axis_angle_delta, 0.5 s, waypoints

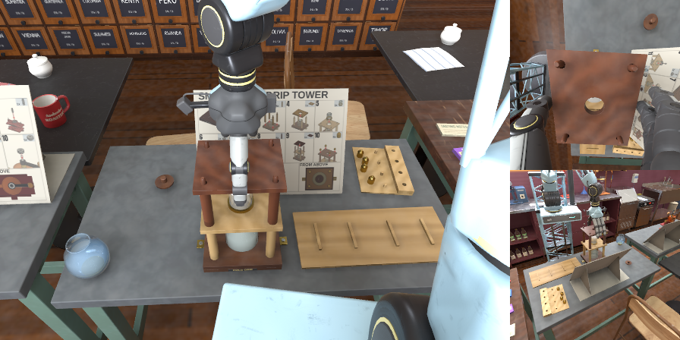R 450 258 294, -1 1 -100, 99 17 0, 150, tips 0 -88 177, 30 100 174, 0 85 179, -30 100 174. Camera -33 167 765, 70 9 -71, 13 -99 1

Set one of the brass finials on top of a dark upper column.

position: -0.1 -0.1 2.1; gripper: 15.2; thumb: 0.0 -0.3 -0.1; index: 0.0 2.5 -1.7; middle: 0.0 0.2 0.0; ring: 0.0 2.4 -1.6
